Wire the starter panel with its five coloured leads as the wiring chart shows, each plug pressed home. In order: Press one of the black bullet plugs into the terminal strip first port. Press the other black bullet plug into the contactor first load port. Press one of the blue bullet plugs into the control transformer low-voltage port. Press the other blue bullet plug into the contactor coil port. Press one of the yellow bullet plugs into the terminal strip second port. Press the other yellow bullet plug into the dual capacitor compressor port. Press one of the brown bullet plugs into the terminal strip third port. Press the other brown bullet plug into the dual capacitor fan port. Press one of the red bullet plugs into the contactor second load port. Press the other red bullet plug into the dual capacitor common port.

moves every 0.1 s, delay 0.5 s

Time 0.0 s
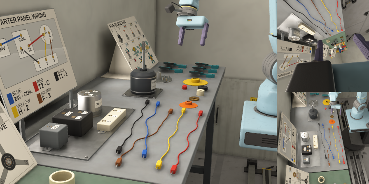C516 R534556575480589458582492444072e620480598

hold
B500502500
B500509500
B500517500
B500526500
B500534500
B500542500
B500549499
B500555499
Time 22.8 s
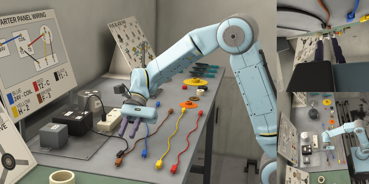C516 R485607497469557424593500462022e563536503

R499511497
R499507499
hold
R500501500500500500478
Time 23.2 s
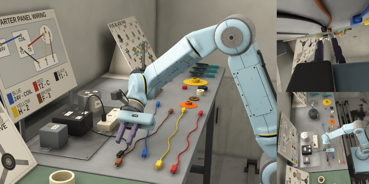C516 R483612490469557424592500462022e560537502

hold
hold
hold
hold
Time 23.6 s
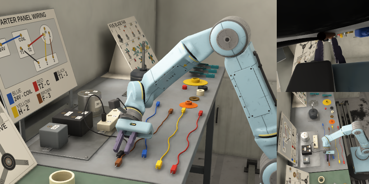C516 R482616489468557424592500461022e558538502

hold
R500499500
R500496500
R500493500
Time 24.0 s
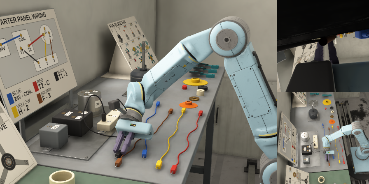C516 R482616489468557424592500461012e558538502

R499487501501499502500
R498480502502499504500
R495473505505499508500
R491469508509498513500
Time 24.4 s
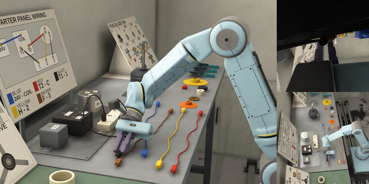C516 R482616489468557424592500461012e558537502

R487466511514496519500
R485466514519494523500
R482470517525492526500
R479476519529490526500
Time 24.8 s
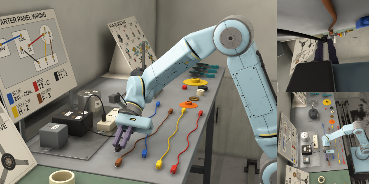C516 R481609490467558425593505462013e563535501

R478483520531489524500
R478488521534489522500
R480495521535488517500
R480499521536487514500
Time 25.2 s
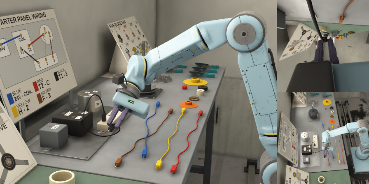C516 R475595495454563437588541475012e570533498

R479502521536486510500
R480502521536485507500
R480502522536484503500
R481502521535483500500
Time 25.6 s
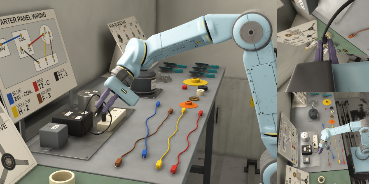C516 R465587505439570464567571524012e571532497

R483504519531484497500
R485505517527486495500
R487508514522488494500
R490511511517490495500
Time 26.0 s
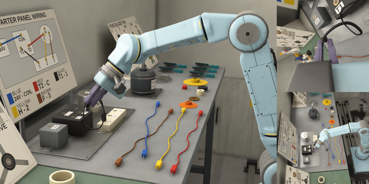C516 R456588515436576489548550572012e566534497

R493512507511493496500
R496512505507496497500
R499509502
R500506501
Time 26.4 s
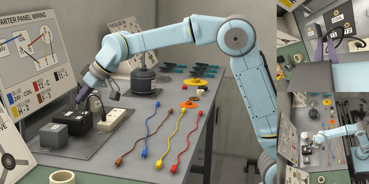C516 R450589521441580506532516593012e557537496

hold
R500501500
hold
hold
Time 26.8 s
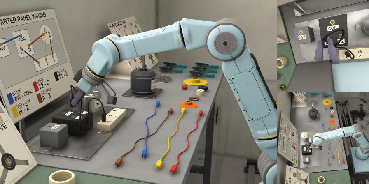C516 R448594524445582513524500597012e554539496

hold
R500501501500500501500
R500503501501500502500
R500505501501500502500
R500506501
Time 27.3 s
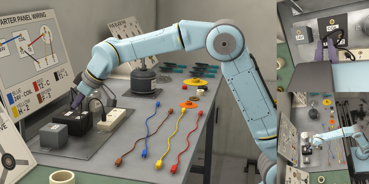C516 R448595524445582513524500597012e554539496

R500506501
R500506500
R500506500
R500506500500500499500
R500506500
